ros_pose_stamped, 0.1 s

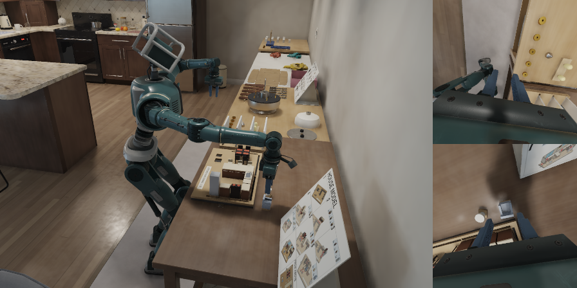R 533 -570 109, 0 1 -100, -35 -94 -1, 52. L 350 361 188, -1 1 -100, 95 -32 -1, 30. Base. Camera 252 -1637 855, 5 89 -46, 100 -5 1
right_pose: {position: {x: 0.5334, y: -0.5696, z: 0.1086}, orientation: {x: -0.984, y: 0.178, z: -0.001, w: 0.004}}
right_gripper: {position: 0.0517}
left_pose: {position: {x: 0.3501, y: 0.3613, z: 0.1879}, orientation: {x: -0.813, y: -0.582, z: -0.002, w: 0.007}}
left_gripper: {position: 0.0299}
base: {forward: 0.0000, left: 0.0000, turn_left: 0.000}

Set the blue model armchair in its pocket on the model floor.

right_pose: {position: {x: 0.5325, y: -0.5703, z: 0.1041}, orientation: {x: -0.984, y: 0.178, z: -0.001, w: 0.004}}
right_gripper: {position: 0.0502}
left_pose: {position: {x: 0.3499, y: 0.3611, z: 0.1880}, orientation: {x: -0.813, y: -0.582, z: -0.002, w: 0.007}}
base: {forward: -0.0001, left: -0.0002, turn_left: 0.000}
